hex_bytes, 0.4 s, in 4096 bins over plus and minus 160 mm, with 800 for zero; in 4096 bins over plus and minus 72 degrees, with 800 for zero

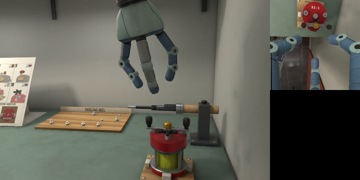R 35 72 447, 24 96 10, 80 -14 -59, 57, tips 0 -37 147, 32 18 147, -32 18 147. Base. Camera 309, 0 20 98, 100 3 0

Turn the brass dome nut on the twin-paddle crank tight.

63078364A793952804948800800800800800800800800800800800800
